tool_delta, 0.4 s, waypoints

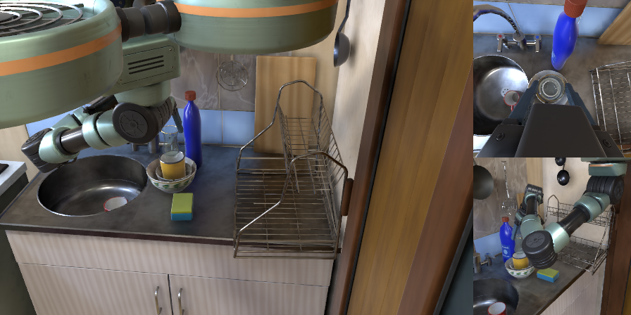R -202 595 1148, 10 86 49, 98 -1 -19, 55. Camera 809, 0 52 85, 100 0 0

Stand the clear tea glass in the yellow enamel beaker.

R485498528497504498494
